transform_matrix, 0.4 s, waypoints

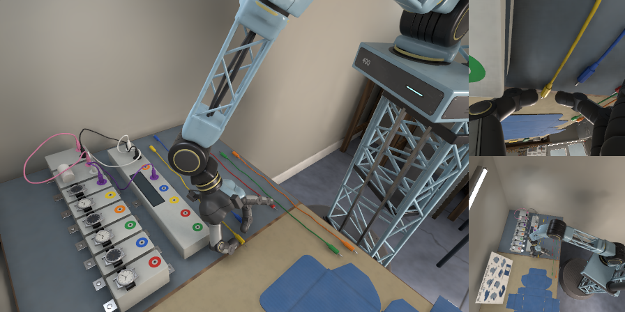R 597 254 14, -44 23 -87, -68 -72 15, 26, tips 0 -26 158, 30 123 158, 0 23 160, -30 125 157. Base. Camera 756 662 612, -22 -76 -61, -97 21 9
matrix: 0.592 -0.678 -0.435 0.597 -0.657 -0.719 0.227 0.254 -0.467 0.151 -0.871 0.014; gripper: 0.026; thumb: 0.000 -0.026 0.158; index: 0.030 0.123 0.158; middle: 0.000 0.023 0.160; ring: -0.030 0.125 0.157
base: 0.000 0.000 0.000

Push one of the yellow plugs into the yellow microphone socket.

matrix: 0.596 -0.675 -0.435 0.597 -0.654 -0.722 0.226 0.255 -0.467 0.149 -0.872 0.008; gripper: 0.025; thumb: 0.000 -0.026 0.157; index: 0.030 0.125 0.157
base: 0.001 0.000 0.000
